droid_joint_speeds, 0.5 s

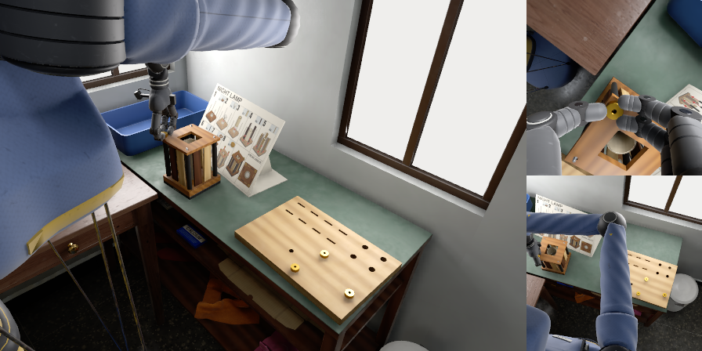R joints 80 -2 -101 88 -79 -10 156, 625 245 962, 0 0 -100, 91 41 0, 13, tips 0 -21 159, 15 14 160, -15 14 160. Torso joints 911. Camera -178 -670 1611, 70 44 -56, 56 -83 5

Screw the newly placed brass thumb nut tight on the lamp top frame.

[0.13, -0.03, -0.16, 0.03, 0.15, 0.13, -0.87, 0.87, 0.000, -0.018, 0.004, 0.000, 0.013, 0.005, 0.000, 0.015, 0.004, 0.003]
